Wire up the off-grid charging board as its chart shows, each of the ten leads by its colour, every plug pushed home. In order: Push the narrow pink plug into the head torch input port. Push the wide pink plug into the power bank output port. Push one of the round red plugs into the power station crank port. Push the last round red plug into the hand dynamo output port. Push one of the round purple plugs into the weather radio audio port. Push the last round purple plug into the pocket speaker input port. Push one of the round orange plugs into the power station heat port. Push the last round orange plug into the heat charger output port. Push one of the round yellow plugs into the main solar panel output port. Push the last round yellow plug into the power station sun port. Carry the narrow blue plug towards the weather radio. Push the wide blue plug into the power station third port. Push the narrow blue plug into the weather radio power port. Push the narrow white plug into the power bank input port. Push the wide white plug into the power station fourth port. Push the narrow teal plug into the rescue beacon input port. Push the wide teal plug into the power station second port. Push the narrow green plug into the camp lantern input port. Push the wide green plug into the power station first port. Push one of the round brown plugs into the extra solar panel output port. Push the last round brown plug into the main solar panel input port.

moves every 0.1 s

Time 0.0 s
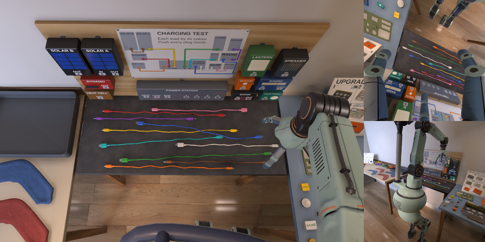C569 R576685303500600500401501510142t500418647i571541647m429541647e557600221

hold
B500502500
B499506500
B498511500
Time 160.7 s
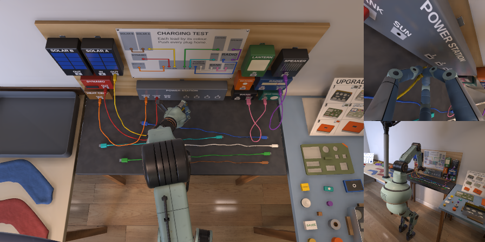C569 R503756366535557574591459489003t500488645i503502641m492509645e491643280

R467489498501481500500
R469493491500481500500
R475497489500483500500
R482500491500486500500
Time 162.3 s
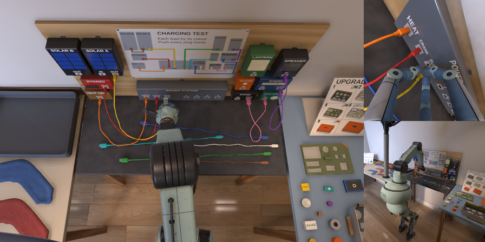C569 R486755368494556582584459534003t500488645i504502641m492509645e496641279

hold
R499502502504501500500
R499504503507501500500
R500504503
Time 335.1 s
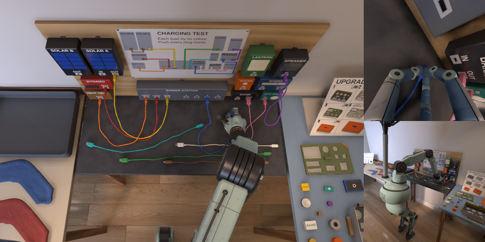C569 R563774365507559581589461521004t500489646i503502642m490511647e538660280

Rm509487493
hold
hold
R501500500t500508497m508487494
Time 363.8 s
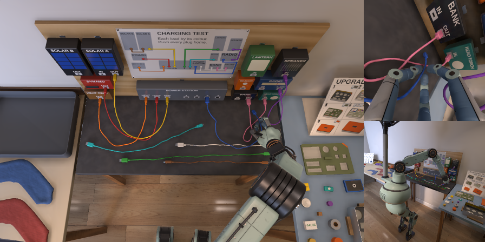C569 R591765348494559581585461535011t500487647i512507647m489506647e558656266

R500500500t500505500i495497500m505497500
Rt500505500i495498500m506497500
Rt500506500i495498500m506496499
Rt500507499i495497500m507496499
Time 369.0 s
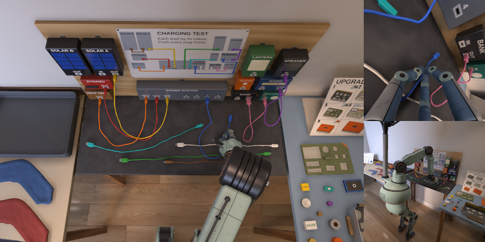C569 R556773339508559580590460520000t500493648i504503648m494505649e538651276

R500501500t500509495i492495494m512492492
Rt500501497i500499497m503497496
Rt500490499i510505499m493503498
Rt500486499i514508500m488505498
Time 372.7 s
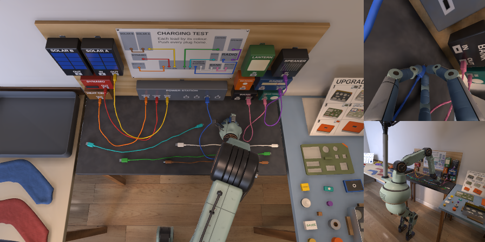C569 R560774356518559579592461508012t500486647i511506646m487509647e533656280

Rt500504496i492496494m510491492
Rm509492494
R500502499t500506498i496497498m508492496
Rm507491496
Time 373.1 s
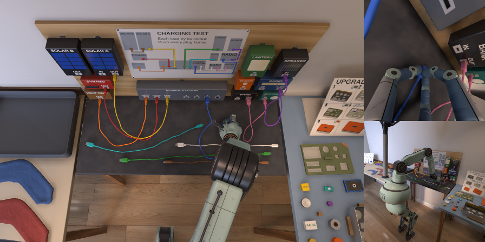C569 R560774356518559579592461508005t500486645i503502641m490509645e533656280

hold
hold
hold
R501493499m507489495
R501484498499501499500
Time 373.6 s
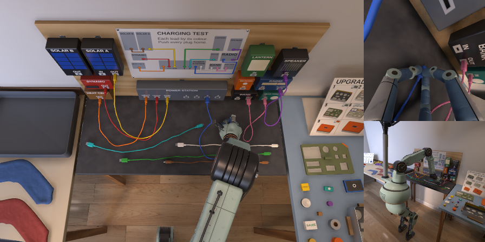C569 R560773356518559579592461508005t500486645i503501641m490509646e533655280

R501480495500505499500t500505498i502501501m504491496
R502481490500509500500t500503499i505503503m501493498
R504482484500513500500i506504504m500494499
R505482479500517500500i504503502
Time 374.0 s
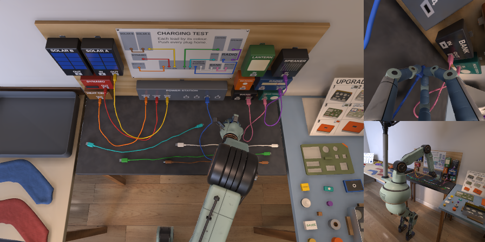C569 R561765351528559576592460497009t500485646i507504643m488508646e529646277

R506483477500518500500t500504498i500501500m503494497
R507484478500519500500t500505497i498499498m506493496
R509489480499520499500t500506497i497498498m507493495
R511495482499520499500t500507497i497498498m507493495
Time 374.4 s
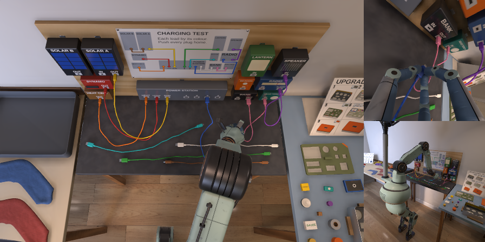C569 R565758342548559565587460472009t500485646i506504643m488507646e524639274

R514500483500520500500t500508497i497498499m508492495
R515502484500520500500
R516503484500520499500
R516503485500520499500m507491495
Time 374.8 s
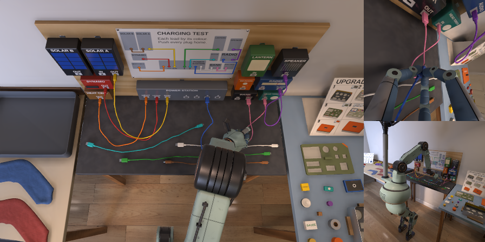C569 R572759334565559549576460448006t500486646i504502642m488508646e521640275

R515503485500519500500
R516503486499519500500
R518503488499518500500
R520504491500516499500
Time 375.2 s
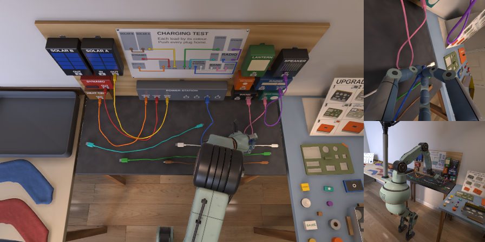C569 R579760327575559529559460430006t500486646i503502641m488508646e521643277

R523504495500514499500t500506497i501501500m505491496
R525504498500513500500t500503498i504502502m502494498
R527505500500512500500i505503503m501495499
R529506501500511500500
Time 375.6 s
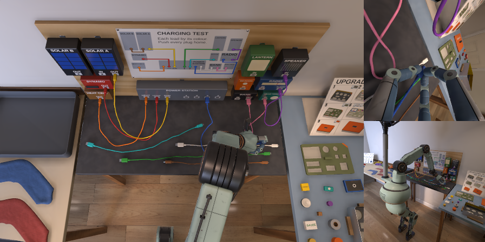C569 R590762325580559513543460419009t500485646i506504643m487507646e525648279

R530506501500511500500
R530506500500511500500t500503499
R526506500500509500500
R521507500500507499500
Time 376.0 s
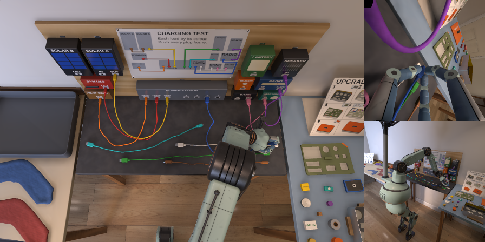C569 R603765325581559501530460414011t500484646i508505644m487507646e532655281

R516509500
R511511500500501500500
R506510501
R502508500
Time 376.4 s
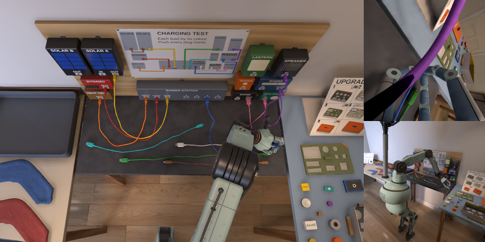C569 R608769325581559497527459413011t500484646i508505644m487507646e535661282

R500507500
R500506500
R500504500
hold
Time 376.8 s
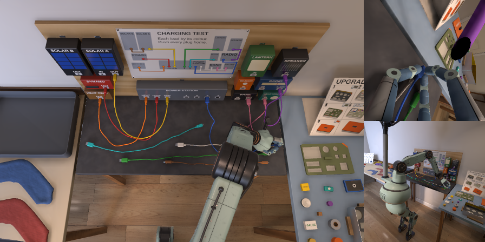C569 R608771325581558498527459413011t500484646i508505644m487507646e535663282

hold
Rt500502499m503497499
R500501501t500501500m501499500
Rt500499500m499500500
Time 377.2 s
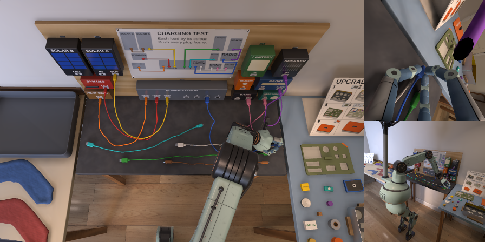C569 R608771325581558498527459413011t500484646i508505644m487508647e535663282

Rt500499500m500499500
Rt500500499
Rt500501500
R500501500
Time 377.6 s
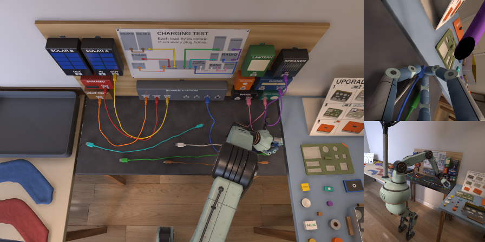C569 R608772325581558498527459413012t500483646i508505644m487508647e535663282

R500502500
R500503500
Rm500498499
R500501500
Ri500500502
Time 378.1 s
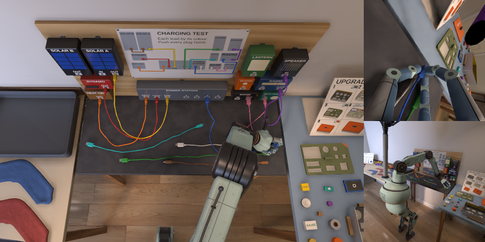C569 R608772325581558498527459413012t500484646i509505645m487508646e535664283

Rt500499500m500499500
Ri499499502
Ri497498501
Ri496498500
Ri499499499m501499499
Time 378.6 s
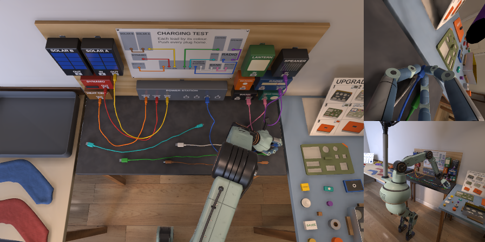C569 R608772325581558498527459413012t500482647i507504647m487508647e535664283

Rt500504498i495497496m505497497
Rt500505498i494497496m507496497
Rt500506498i493496496m507496497
Rm507496497
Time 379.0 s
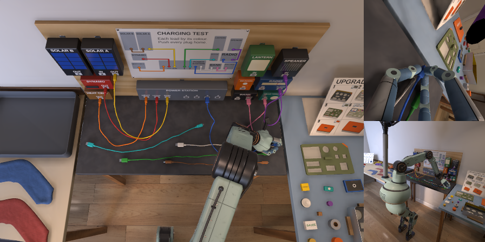C569 R608772325581558498527459413009t500484646i506504646m488508646e535664283

Rm506495497
hold
hold
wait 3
R500499500
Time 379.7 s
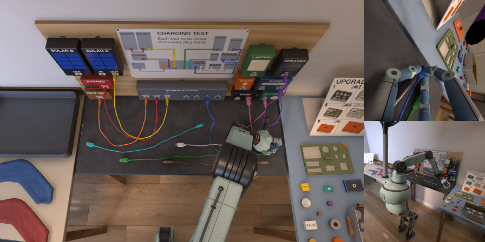C569 R608772325581558498527459413008t500484646i506503646m488507646e535664283

R500496500
R500491500500496500500
R500487499500493500500i496498497m506495496
R497483498501491499500
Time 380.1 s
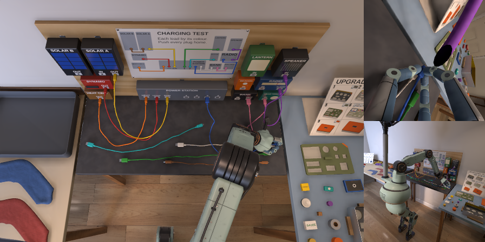C569 R608769325581558502531459414008t500484646i505503645m488507646e535660281

R492482496501489499500
R480483491500487499500
R468486486500485500500i497498499
R459488485501483500500
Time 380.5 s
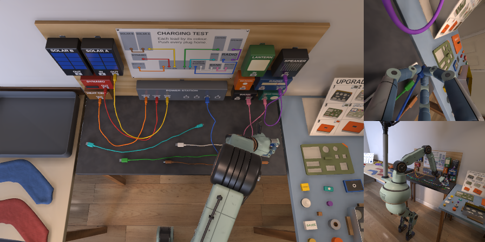C569 R600762322580557519547460422007t500484646i505503645m489507646e532647277

R456487487501482499500t500507497i496498498m507494496
R458483494501482499500t500508496i494497497m508493495
R463480502501482499500i493496496m509493495
R469475513501482499500t500508496
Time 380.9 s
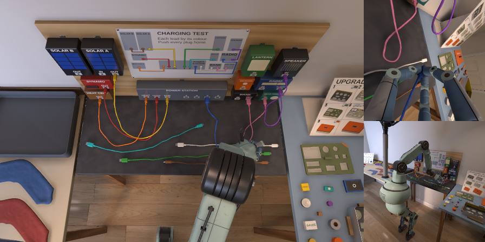C569 R581754320572556541566460437007t500484646i504503645m489507646e525636272

R473471523501482499500
R476469528501482499500i495497497m509492494
R478468531501482499500
R483470532501482500500
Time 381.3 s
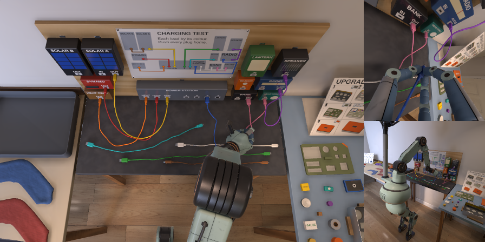C569 R570741332559554559580460456007t500484646i504502645m489507646e520627265

R490473533501482500500
R503479532501482499500
R516485531501482499500
R530493529502481499500
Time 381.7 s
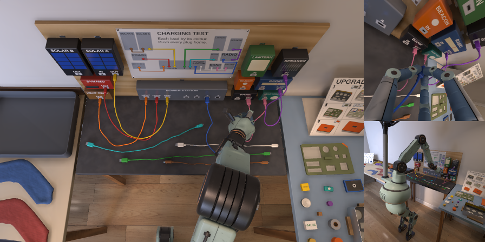C569 R568733345544553572588459476007t500484646i504502645m489507646e523624260

R539499527502482499500
R536502524501484500500
R528502520501487500500
R518502516501490500500
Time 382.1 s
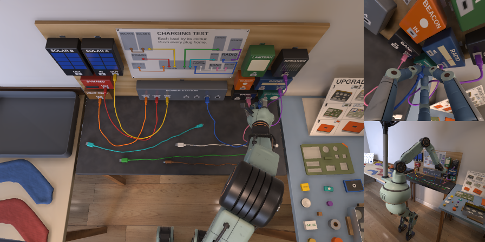C569 R583732357524552582591459500007t500484646i504502645m489507646e536631262

R511503515501492500500i492495495m510494495
R506503515501493499500t500506497i493496496m508495496
R503503515501493499500t500505498i495497497m506496497
R502502514501493500500
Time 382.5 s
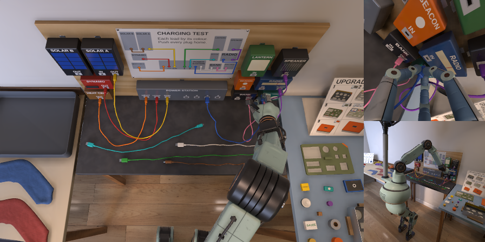C569 R586733364515551585590458510007t500484646i504502645m489507646e541637265

R501502511500494500500
R500501507
R500501504501498500500
hold
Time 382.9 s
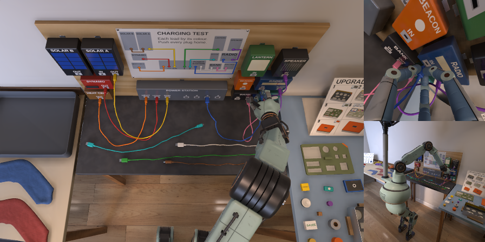C569 R586734367509550586589458515007t500484646i504502645m489507646e542639266

hold
hold
hold
hold
R502500503502496499500
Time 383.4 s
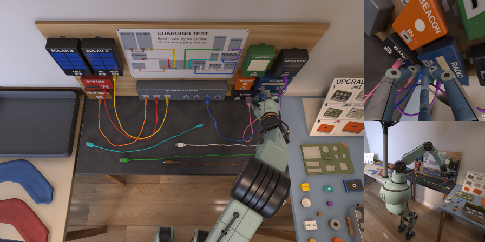C569 R586734368508550586589457516007t500484646i504502645m489507646e543640266

R503501506504494499500
R503502506503496499500
R502503504
R502502503
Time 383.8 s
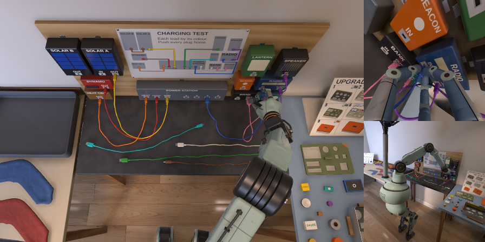C569 R587735370505547588588456519007t500484646i504502645m489507646e545643267

R501502502
R501501502
R500501503
Rt500507497i494497497m508495496
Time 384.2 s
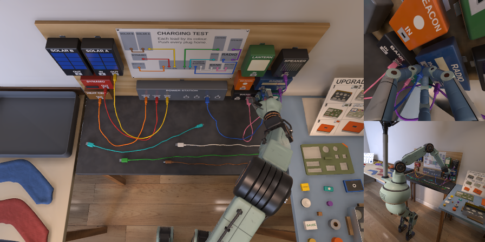C569 R587735370505547588588456519006t500484646i503502644m489507646e545644268

Ri494497496m509494495
Rt500508497i493496496m510494495
hold
R500500502500499500500t500510495i491495494m512493493
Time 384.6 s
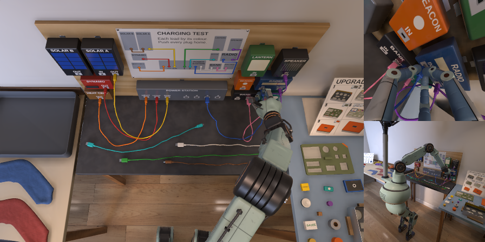C569 R587735370505547588588456519005t500484646i503502644m489507646e545644268

R500500503500497500500t500513493i487493491m515490490
R501501503500497500500m516490490
R499501503500502500500t500513494i487492491
R498501504500506500500
